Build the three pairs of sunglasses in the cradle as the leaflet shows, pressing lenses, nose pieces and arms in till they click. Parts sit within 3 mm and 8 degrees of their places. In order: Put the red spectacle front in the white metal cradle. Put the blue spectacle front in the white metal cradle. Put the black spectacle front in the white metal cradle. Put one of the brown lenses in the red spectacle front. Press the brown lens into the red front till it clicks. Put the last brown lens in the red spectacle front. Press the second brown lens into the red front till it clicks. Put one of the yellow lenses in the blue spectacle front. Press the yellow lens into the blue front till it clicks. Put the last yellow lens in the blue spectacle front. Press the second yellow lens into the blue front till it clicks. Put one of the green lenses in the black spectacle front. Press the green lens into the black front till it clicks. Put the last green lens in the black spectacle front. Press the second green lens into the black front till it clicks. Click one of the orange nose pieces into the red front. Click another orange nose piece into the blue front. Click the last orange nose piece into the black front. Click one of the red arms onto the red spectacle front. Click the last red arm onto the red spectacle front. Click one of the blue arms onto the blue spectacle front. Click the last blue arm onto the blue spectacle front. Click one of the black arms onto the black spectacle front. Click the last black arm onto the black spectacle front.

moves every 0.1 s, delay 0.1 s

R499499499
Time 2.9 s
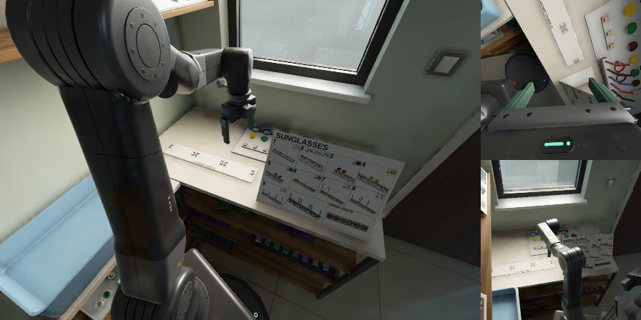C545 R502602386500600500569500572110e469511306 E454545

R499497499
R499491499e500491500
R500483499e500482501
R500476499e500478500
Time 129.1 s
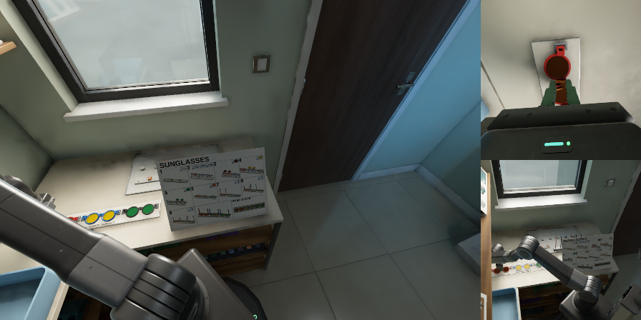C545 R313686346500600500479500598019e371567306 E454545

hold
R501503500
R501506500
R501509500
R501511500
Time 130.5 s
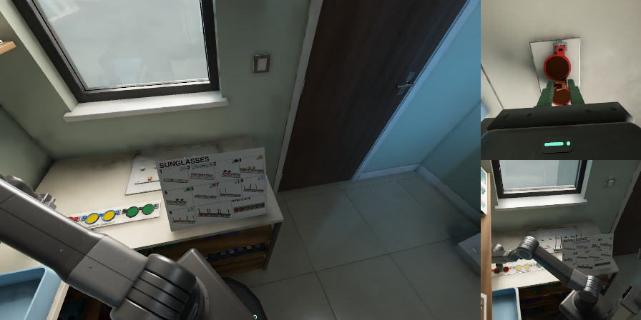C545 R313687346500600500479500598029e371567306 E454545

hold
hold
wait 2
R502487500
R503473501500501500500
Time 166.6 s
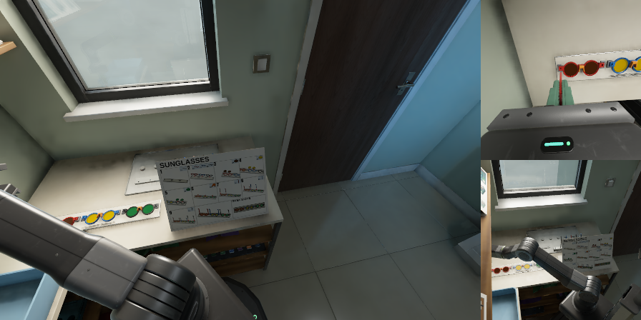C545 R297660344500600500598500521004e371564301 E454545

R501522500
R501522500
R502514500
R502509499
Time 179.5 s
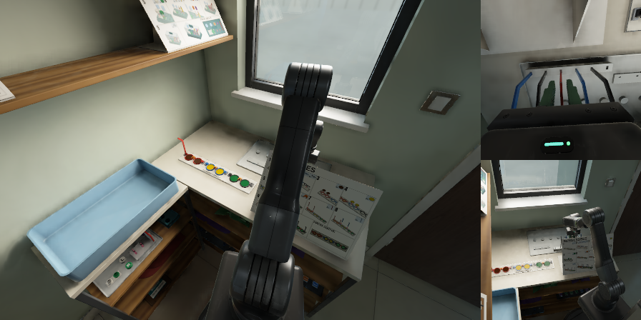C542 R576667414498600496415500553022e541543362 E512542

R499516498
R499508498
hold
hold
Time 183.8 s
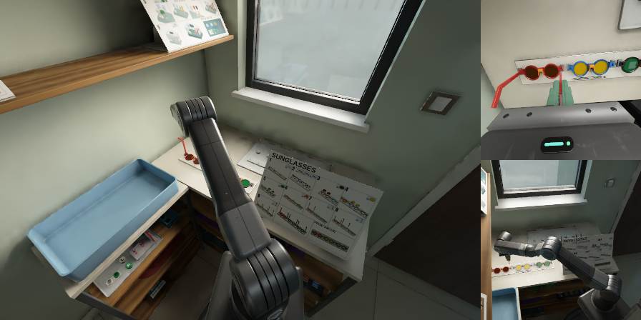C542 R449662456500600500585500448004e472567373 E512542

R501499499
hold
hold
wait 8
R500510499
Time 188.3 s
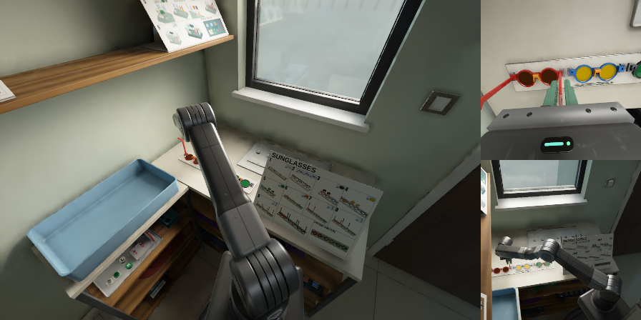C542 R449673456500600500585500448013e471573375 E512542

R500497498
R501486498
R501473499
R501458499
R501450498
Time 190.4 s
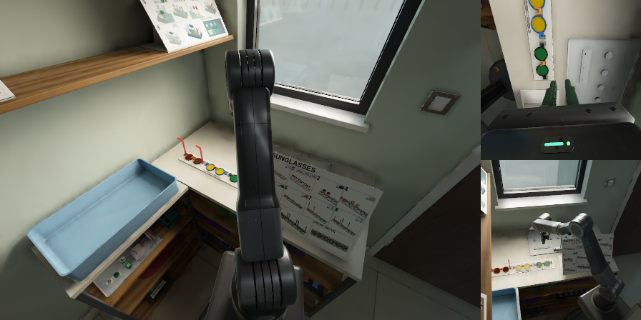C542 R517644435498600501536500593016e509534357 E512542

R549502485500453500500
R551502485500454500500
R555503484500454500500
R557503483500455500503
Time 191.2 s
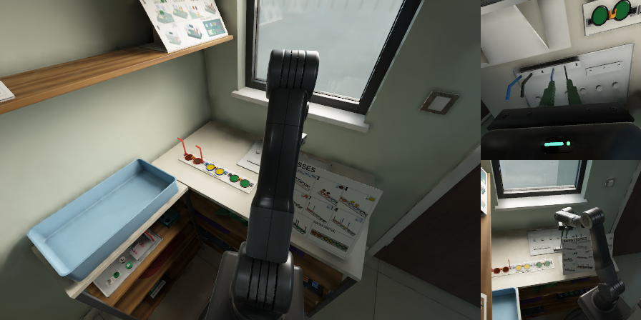C542 R562648422497600496419500558022e531534357 E512542

R507510497
hold
hold
hold
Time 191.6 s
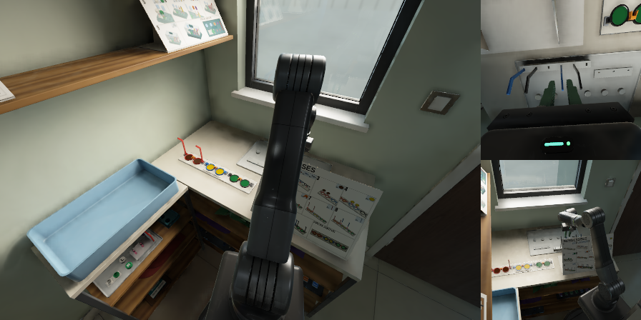C542 R567653420498600497415500552022e534536358 E512542

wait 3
R499499499
hold
hold
R499500500
hold
hold
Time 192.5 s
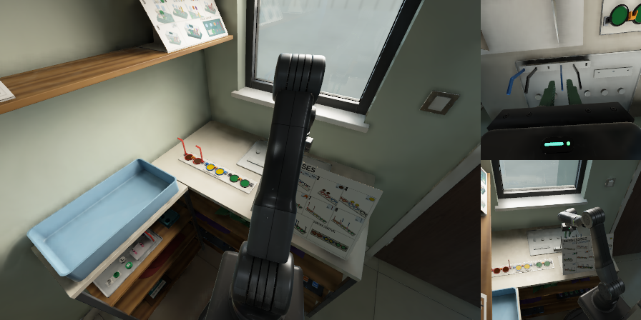C542 R567652421498600497415500553022e534536358 E512542

hold
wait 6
R499508499
R499519499499500500500
R499528499
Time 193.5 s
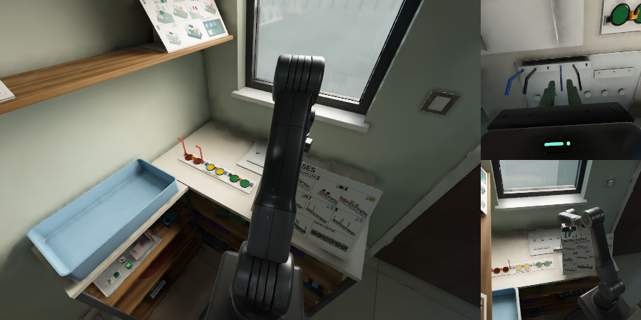C542 R567655421498600496415500553022e534537359 E512542

R499532499
R499532498
R499529498
R499523498
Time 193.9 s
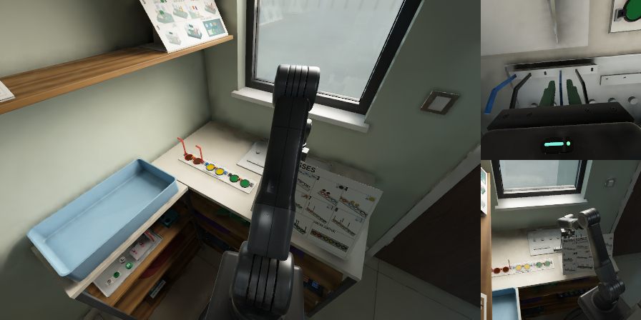C542 R567669420498600495415500553022e536544365 E512542

R499516498
R499508499
hold
R500499499
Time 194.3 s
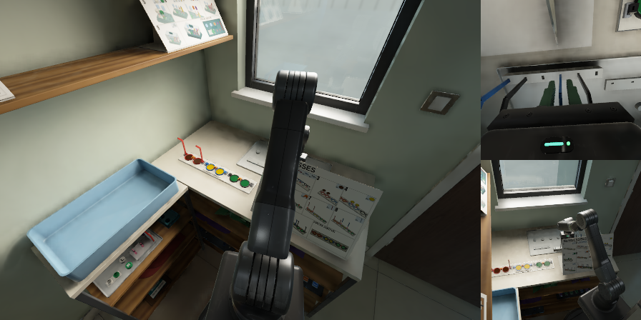C542 R566675420498600496415500553022e537548368 E512542

R500499499500500500478
hold
hold
hold
hold
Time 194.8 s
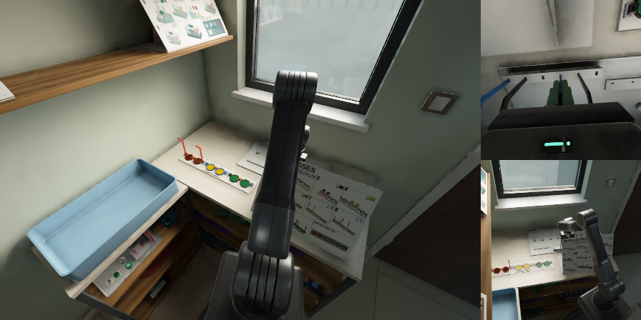C542 R566675420498600496415500553004e537548368 E512542

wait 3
R499489498502500500500
R499478498503500499500
R499469498503500498500
R499465498
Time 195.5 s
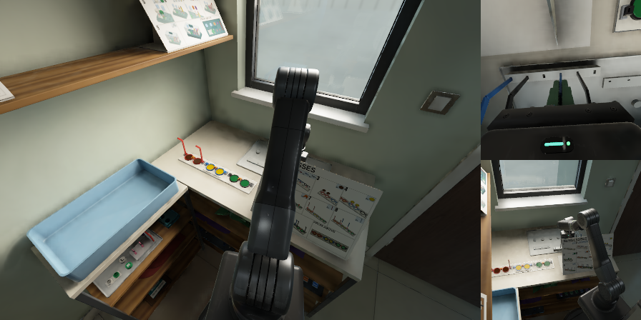C542 R566671420498600498415500553004e536544365 E512542

R498455499
R496448500500501500500
R487454503500505500500
R475467506500512500500
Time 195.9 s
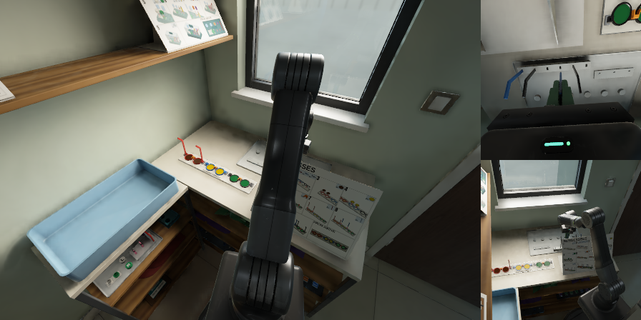C542 R565652420500600500415500553004e533534356 E512542

R460485511500523500500
R448498515500534500500
R443505516500542500500
R443506515500546501500
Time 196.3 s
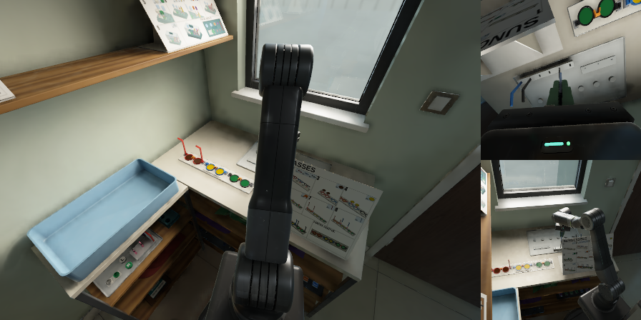C542 R546644426500600500444500583004e521531355 E512542

R446506514500547501500
R450506514500547500500
R452506513500547500500
R453505512501547500500
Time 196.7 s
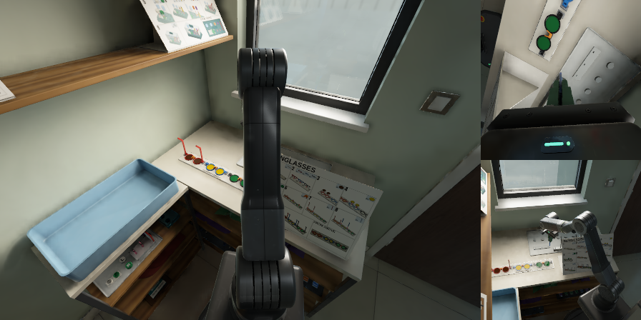C542 R526647431500600500502500600004e513534358 E512542

R454504513501547500500
R454505512500547501500
R454506513500547501500
R453506513500547500500
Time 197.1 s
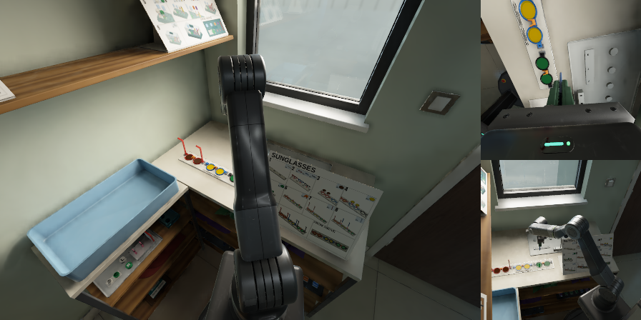C542 R505649437500600500567500575004e502538361 E512542

R451505513500547500500
R450505513500547500500
R447506514500547501500
R444507515501546501500
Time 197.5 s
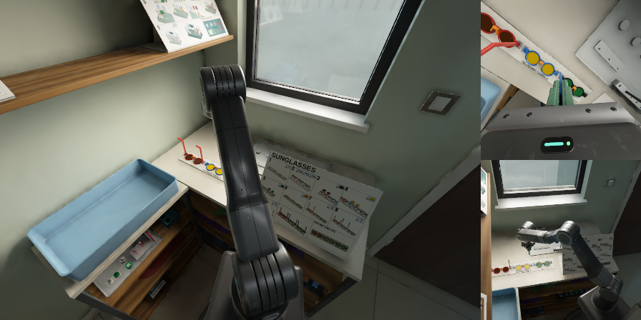C542 R484652444501600500599499513004e491545365 E512542

R445509515501542500500
R450512513500535500500
R466515509500521501500
R482516505
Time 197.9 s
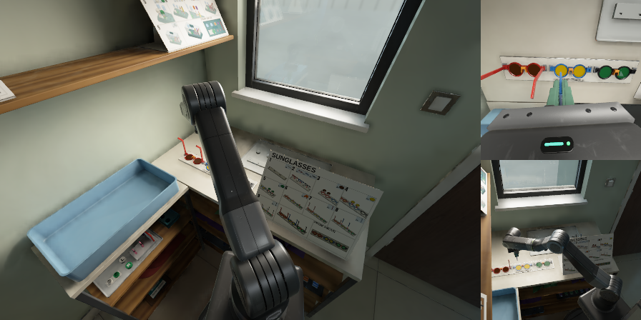C542 R461656450501600499588499453004e479557369 E512542

R494510501501501501500
R498503499
hold
hold
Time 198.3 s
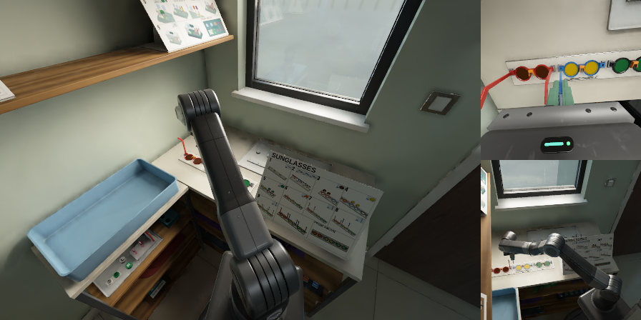C542 R455661452500600500585500447004e476561371 E512542

hold
hold
R502498499
hold
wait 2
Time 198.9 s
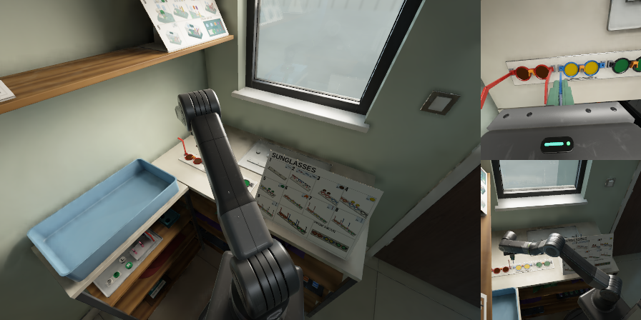C542 R456661452500600500585500448004e476561371 E512542

R501499499
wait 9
R501511498
R501522498
R501522498
R500513499
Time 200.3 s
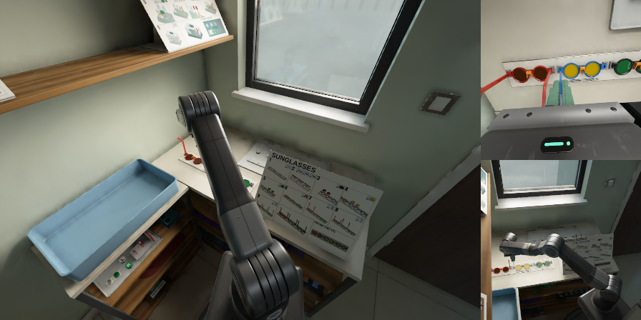C542 R456668452500600500585500448004e475564372 E512542

R500508499
R501507499
R501506499
R501504499
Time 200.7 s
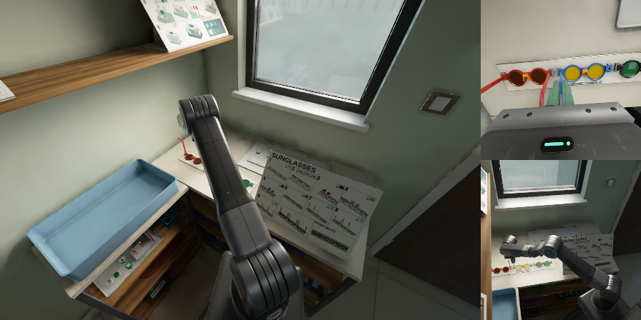C542 R456671452500600500585500448004e475566373 E512542

hold
hold
R500503499
R500505499
R500508499
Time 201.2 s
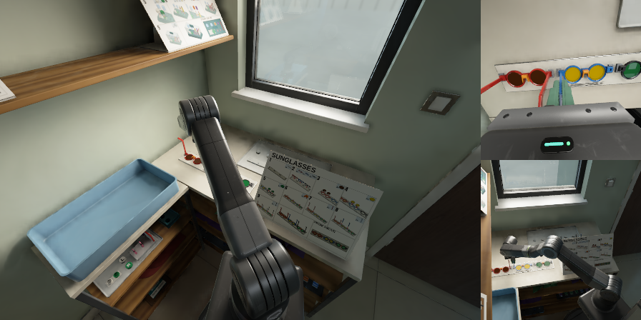C542 R456673452500600500585500448004e474567374 E512542

R501510499
hold
hold
R501504499
R501500499500501500510
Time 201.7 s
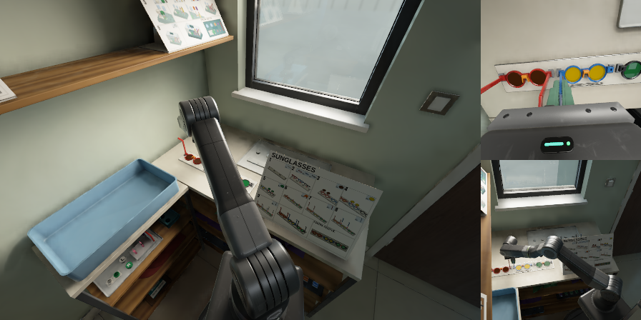C542 R455673452500600500585500448004e474568375 E512542

R501499499500500500509
hold
R501498498501500500500
hold
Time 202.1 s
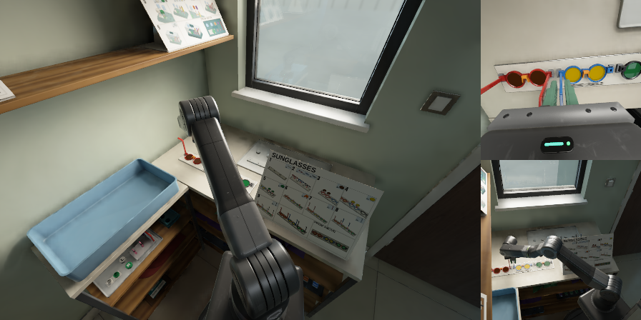C542 R456673452500600500585500448013e474567374 E512542

hold
hold
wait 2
R500488499
R500476499
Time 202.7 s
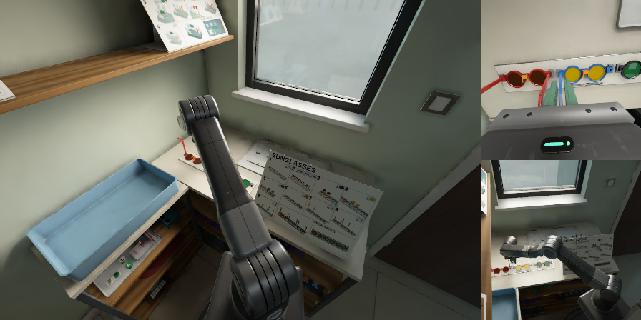C542 R456672451500600500585500447013e474566373 E512542

R501462499
R502453499
R503447498
R507449495
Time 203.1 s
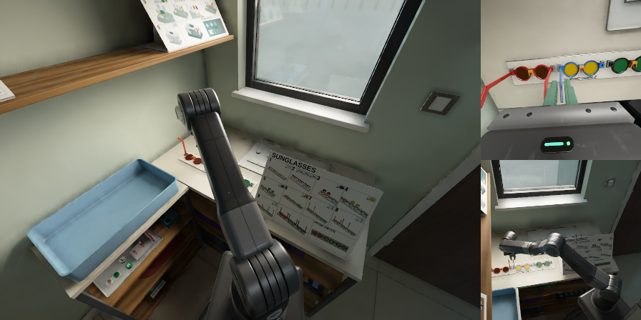C542 R456658452500600501585500447013e476559370 E512542

R517458490
R526470486
R526483486
R520492489
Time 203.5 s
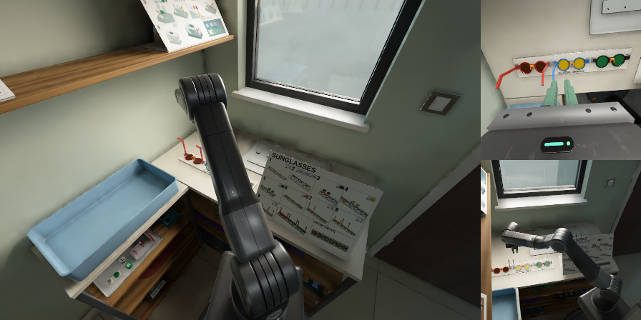C542 R462640448500600501585500447013e482547363 E512542

R510497493
hold
hold
hold
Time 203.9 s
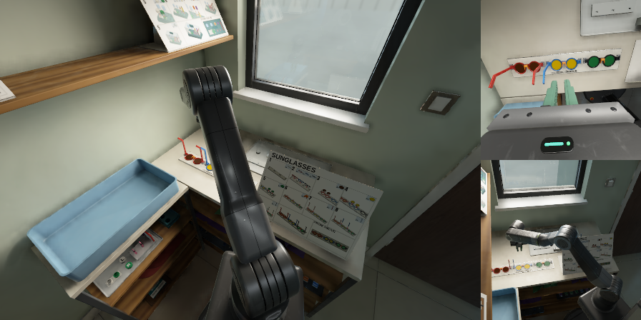C542 R467638445500600500585500447013e484543361 E512542

B500500499
B499499493
B497497482
R502498499 B494494469
B492492457
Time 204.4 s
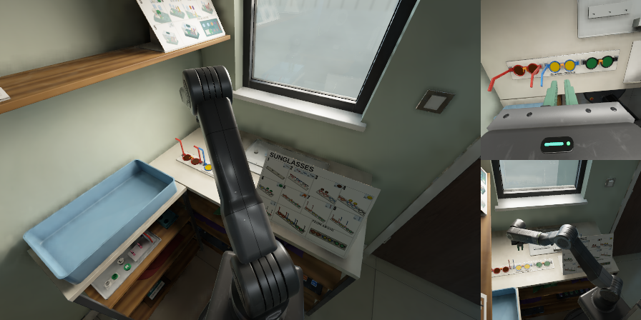C542 R467638445501600500585500447013e485543361 E512542

B490491447
B489490438
B487488431
B486487426
